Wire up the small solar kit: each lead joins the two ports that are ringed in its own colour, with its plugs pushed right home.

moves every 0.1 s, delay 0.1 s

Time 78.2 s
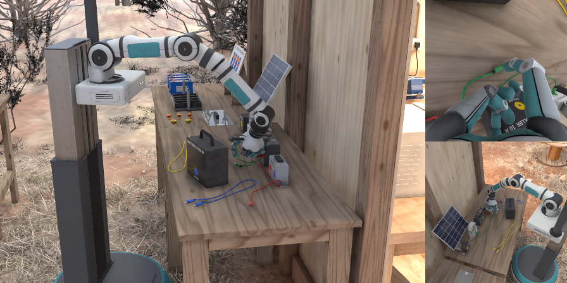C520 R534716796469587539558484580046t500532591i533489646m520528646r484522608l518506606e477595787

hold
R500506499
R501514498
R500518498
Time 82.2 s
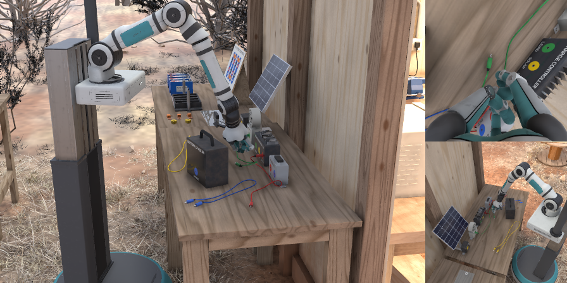C520 R529709800523592532597482485029t500532590i510497649m504508648r484522608l518506606e467563789

R483500520498520499500
R483503526501522501500
R488505532505524503500
R497506537512526503500
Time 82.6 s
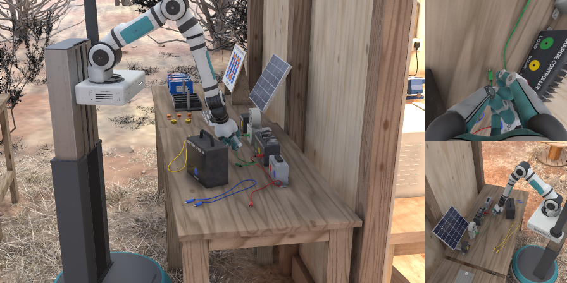C520 R522710810531592522587482455030t500532591i510497649m504508648r484522608l518506606e465557797

R505507540518527502500
R510507539521527502500
R512507536522526502500
R512509532522523502500
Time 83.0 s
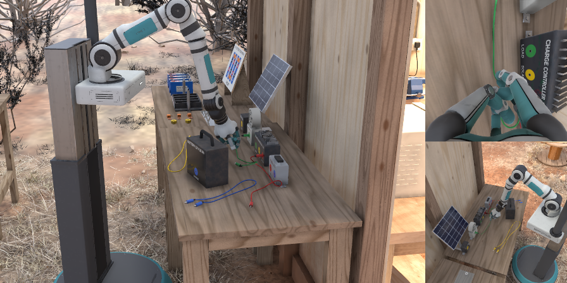C520 R524712825536588530566498425030t500532591i510497649m504508648r484522608l518506606e467561806

R513509525519519502500
R514509516513512501500
R512507508507505500500
R506504502
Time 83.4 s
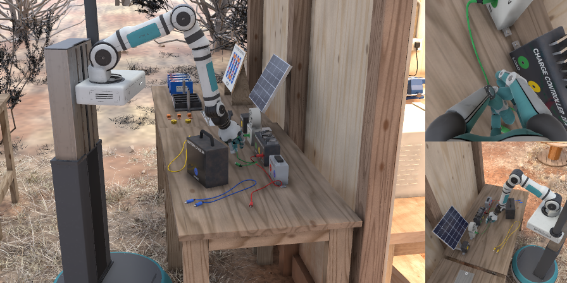C520 R531717837544580542542523412030t500532590i510497649m504508648r484522608l518506606e472569809

hold
R499499499500500500500
hold
hold
hold
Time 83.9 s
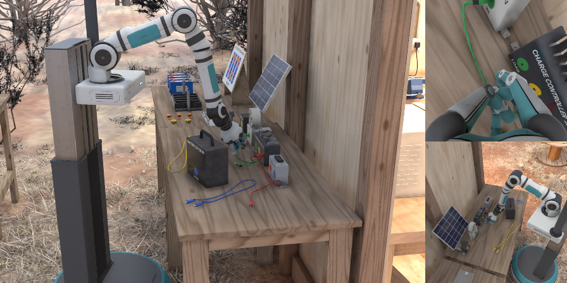C520 R532718838544579542542524412030t500532591i510497649m504508648r484522608l518506606e473571809

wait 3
Ri508498501m506506501
Ri508497501
Ri508497501m506506501
Ri508497500m505506500
Ri508497500m505507500
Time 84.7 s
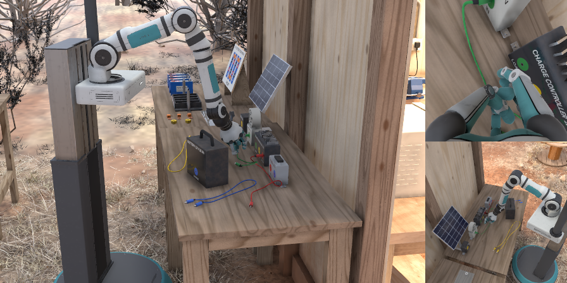C520 R532718838544579542542524412034t500532591i517495649m509513649r484522608l518506606e473571809

Ri508497500m505507500
Ri508497499m505507499
Ri508497499m505507499
Ri508498499m505507499
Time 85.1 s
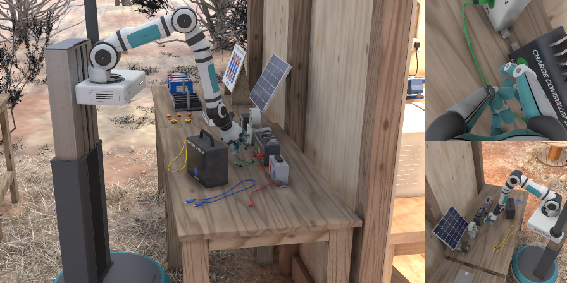C520 R532718838544579542542524412040t500532590i525492649m514520648r484522608l518506606e473571809

Ri506498498m505506499
hold
hold
R493489496496496499500
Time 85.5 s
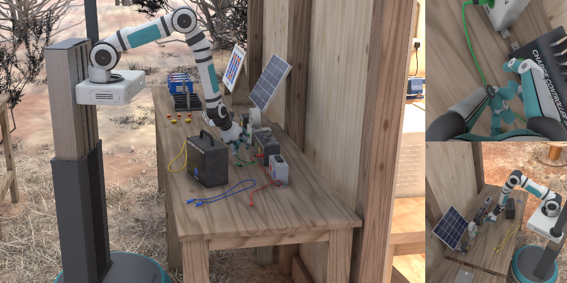C520 R532718838544579542542524412046t500532591i532489647m520527647r484522608l518506606e473571809

R489479492491491498500
R491479486485485497500
R496486481481479496500
R500491477479475496500
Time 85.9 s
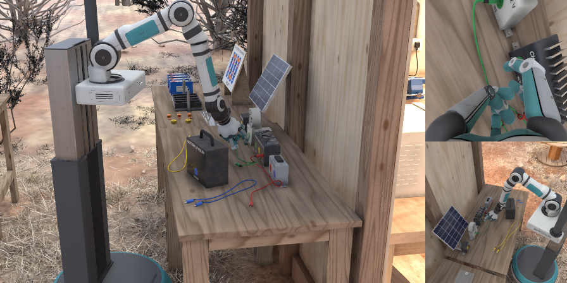C520 R529712834541583537553511416046t500532590i533489646m520528646r484522608l518506606e469564809

R502493475479474495500
R502494474481473495500
R501494473483471496500
R502495472486470496500
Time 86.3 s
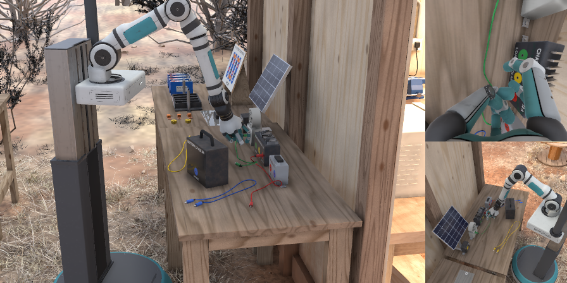C520 R530709825536589527578487439047t500532591i533489646m521528647r484522608l518506606e466559806

R502496473489469496500
R502498474493469498500
R501500475496469501500
R500502478499468503500
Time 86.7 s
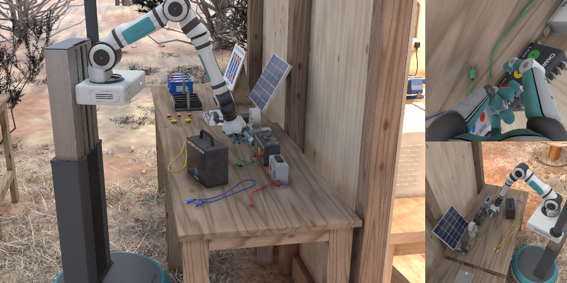C520 R532708812529592526596473490046t500532590i533489646m521528647r484522608l518506606e466559799

R500503480501467505500
R500504483503467507500
R500504485505467508500
R500504486506469509500
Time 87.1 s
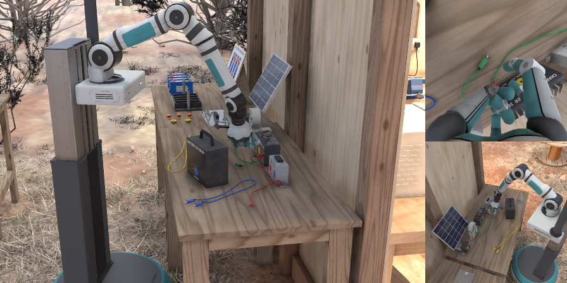C520 R532709804507593536591479536047t500532590i533489646m521528647r484522608l518506606e470567791

R501504487506472509500
R503505488505477507500
R503507491505482505500
R502510494504488503500
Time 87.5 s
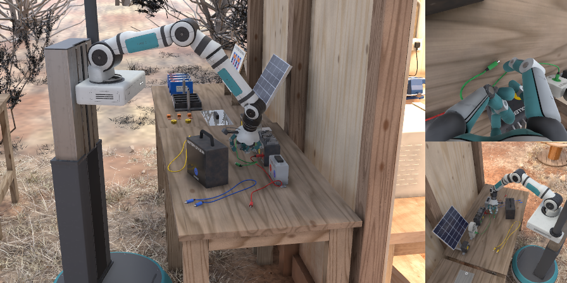C520 R532711798479589541570485569046t500532591i533489646m521528647r484522608l518506606e475583788

R501512496502494502500
R500508498
R499502500500499500500
hold
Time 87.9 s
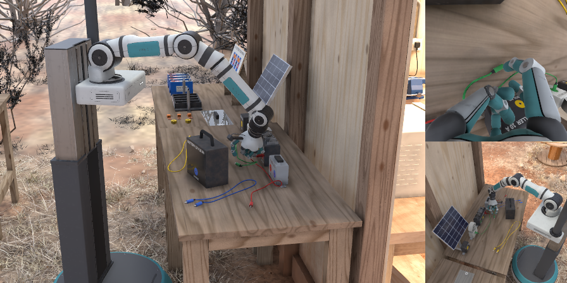C520 R533716797471586541562485577046t500532590i533489646m521528647r484522608l518506606e477593787

hold
hold
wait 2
R500507499
R502515498
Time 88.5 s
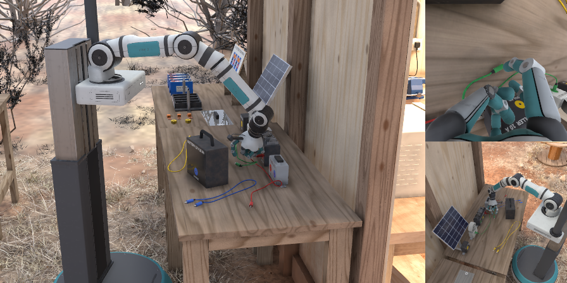C520 R533716797471587540562485577046t500532590i533489646m521528647r484522608l518506606e477593787

R501519498
R500518499500501499500
R499514499
R499510499
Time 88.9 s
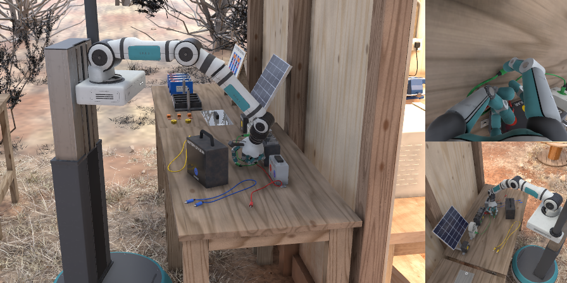C520 R534723796471587541562485577047t500532590i533489646m521528647r484522608l518506606e478601787

hold
R499501500
hold
hold
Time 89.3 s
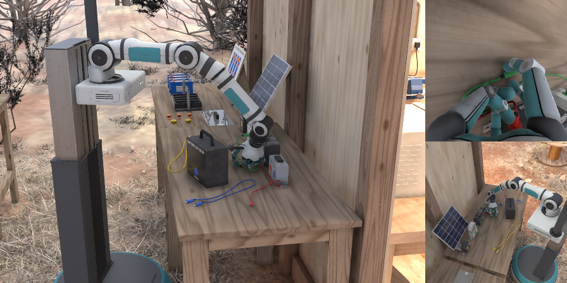C520 R534726796472587541562484577046t500532591i533489646m521528647r484522608l518506606e478603786

Ri491503500m495493501
Ri492503501
Ri492503501
Ri492503501m495493501
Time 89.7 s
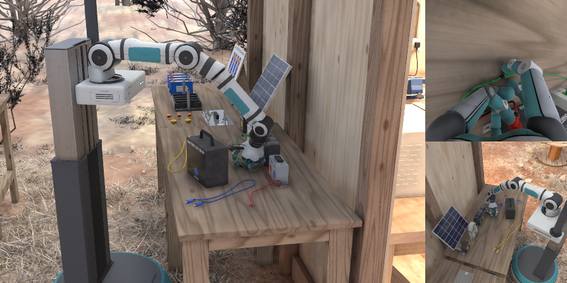C520 R534726796472587541562484577043t500532590i528491647m518524648r484522608l518506606e478603786

Ri492503501m495493500
Ri492502500m495493500
Ri492502500m495493500
Ri492503499m495493499
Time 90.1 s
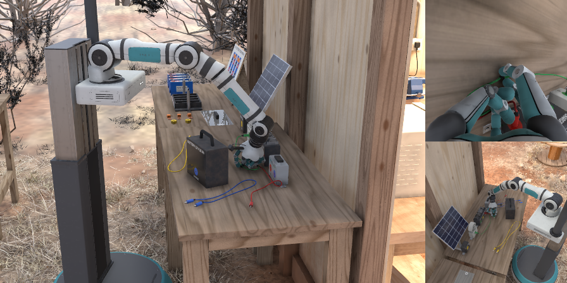C520 R534726796472587541562484577037t500532591i520493649m513517648r484522608l518506606e478603786

Ri492503499m495493499
Ri492504499m495492499
Ri491505498m495491498
Ri492506497
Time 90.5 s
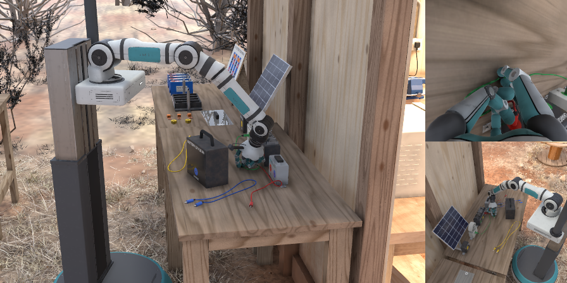C520 R534726796471587541562484577035t500532590i517493650m510514650r484522608l518506606e478603786

Ri508498501m504505501
Ri508499500m505506500
Ri508499500m505506500
Ri508498500m505507500
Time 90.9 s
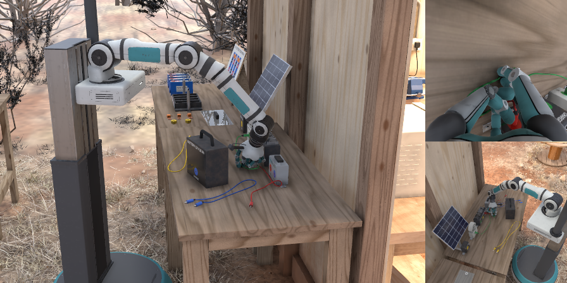C520 R534726796471587541562484577036t500532591i520493651m511515650r484522608l518506606e478603786

Ri509497500m504508500
Ri507497500m503508499
Ri505498499m504507499
Ri504499498m505506499
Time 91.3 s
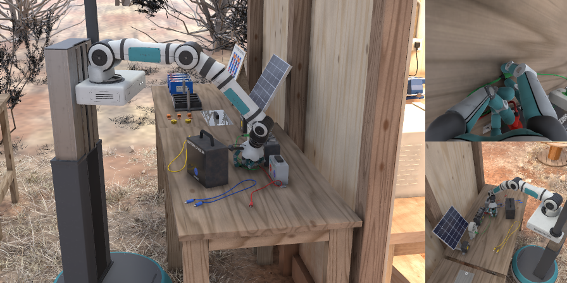C520 R534726796472587541562484577042t500532590i529490651m515523650r484522608l518506606e478603786

Ri504499498m504503498
Ri503499498
Ri501500498
Rm501501499
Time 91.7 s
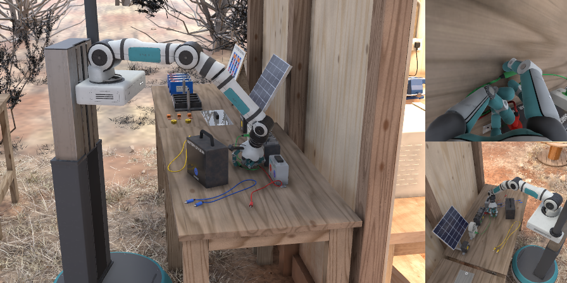C520 R534726796472587541562484577046t500532591i533489648m520527648r484522608l518506606e478603786

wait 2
R499499499
R500499498501499501500
hold
R499499499500500500500
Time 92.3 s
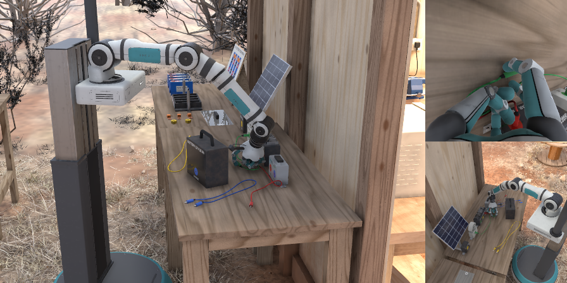C520 R534726796470586541562484577047t500532590i532489647m520528647r484522608l518506606e478604786

R499499500
hold
R499499500i491503500m494492500
Ri492503501m495493501
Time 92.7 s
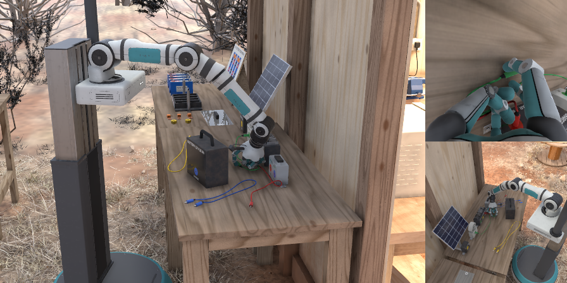C520 R534727796471586541562485577047t500532591i532489647m520528647r484522608l518506606e478605786

Ri492503501m495493501
Ri492503501m495493501
Ri492502500m495493500
Ri492502500m495493500
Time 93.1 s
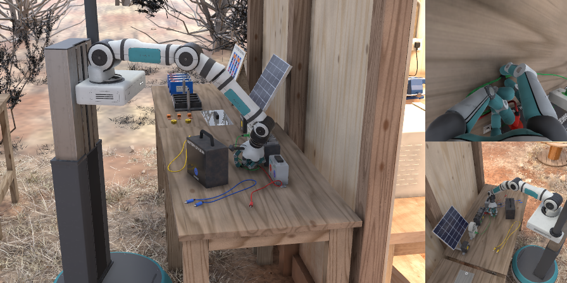C520 R534726796471586541562485577039t500532590i523493649m514520648r484522608l518506606e478605786

Ri491503499m495493499
Ri491503499m494492499
Ri491503499
Ri490503497m495493499
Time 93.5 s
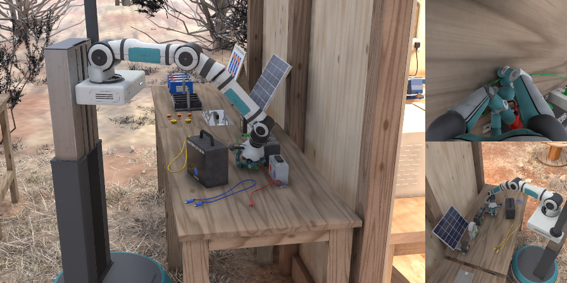C520 R534726796471586541562485577034t500532591i517495649m510513649r484522608l518506606e478605786

Ri489503496m493491497
Ri490503496
Ri494502498m494494497
Ri497502499
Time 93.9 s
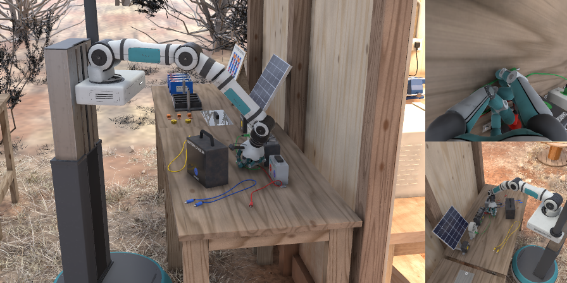C520 R534725796470586541562484577032t500532590i512495649m508511650r484522608l518506606e478605786

hold
R499502499
R499501499i498501499
R498500499m494495497
R498497499i499501499m494496497
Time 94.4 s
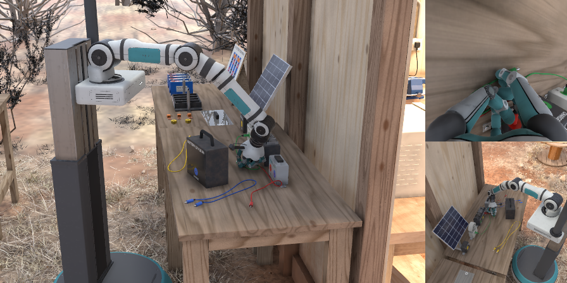C520 R535725796470586541562484577032t500532591i512495649m507510650r484522608l518506606e478605786

R498492500i498501499m495496497
R498488502i492503497m497494497
R497486504i492503497m498494497
R497488503
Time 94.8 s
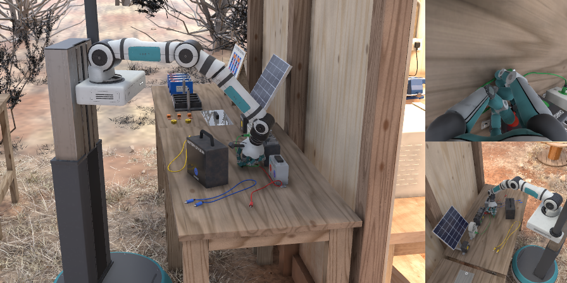C520 R534723796471586541562485577028t500532590i510495648m502507647r484522608l518506606e478601787

R498493501
hold
Ri496503498
hold
Ri509500501m508504501
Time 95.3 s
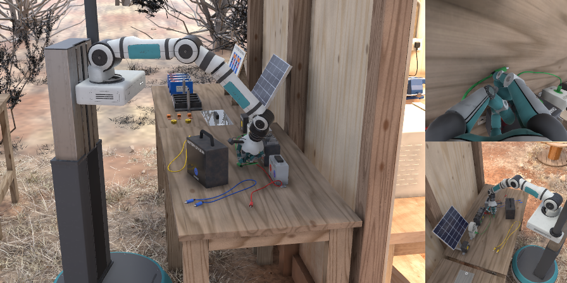C520 R534720797471586541562485577027t500532591i506495648m499506646r484522608l518506606e477597787

Ri509500501
Ri509500501m508505501
Ri508498501m506506501
Ri508498500m505506500
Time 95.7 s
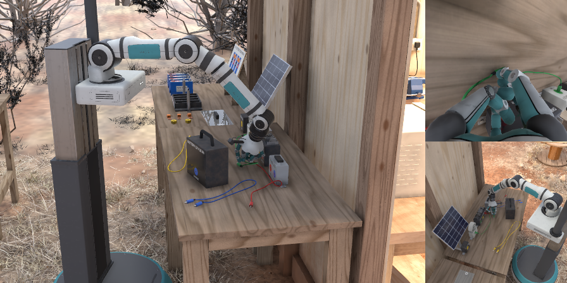C520 R534720797471586541562485577031t500532590i514495649m507510647r484522608l518506606e477598787

Ri508498500m505507500
Ri508498500m505507500
Ri508497499m505507500
Ri508497499m505507499
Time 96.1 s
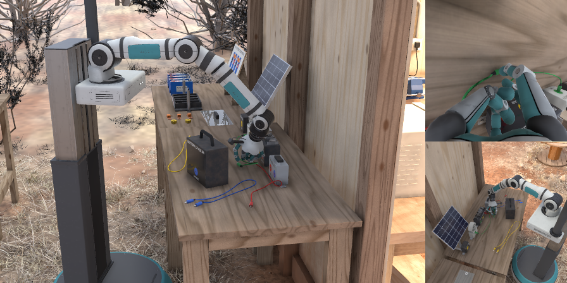C520 R534720797471586541562485577037t500532591i523493648m512517646r484522608l518506606e477598787

Ri508497499m506507500
Ri507498499m506508501
Rm505506501
hold
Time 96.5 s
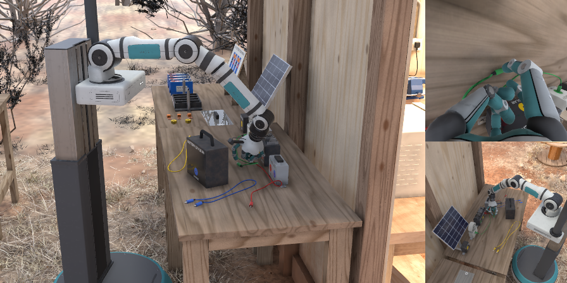C520 R534720797471586541562485577044t500532591i531490647m518525646r484522608l518506606e477598787

R501497499501503500500
R504491498503508500500
R504489498505511501500
R499492499506510503500
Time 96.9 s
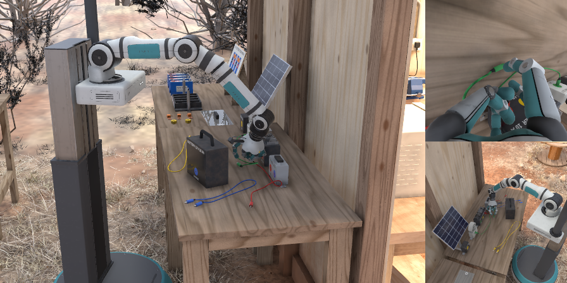C520 R535718797474585546568483571046t500532590i533489647m520528647r484522608l518506606e477597786

R496496499506507504500
hold
hold
hold
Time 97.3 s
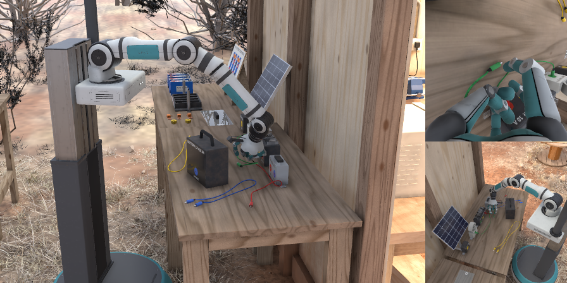C520 R535716797474581553574481564046t500532591i533489647m520528647r484522608l518506606e476598783

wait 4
R497507497500501500500
R496515495
R496519495500501500500
R497518496500501500500
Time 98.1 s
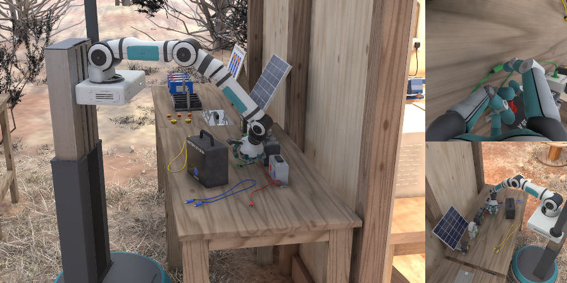C520 R534720796475581553575482564046t500532591i533489647m520528647r484522608l518506606e477601782

R497514497
R498510499
R499505500
hold
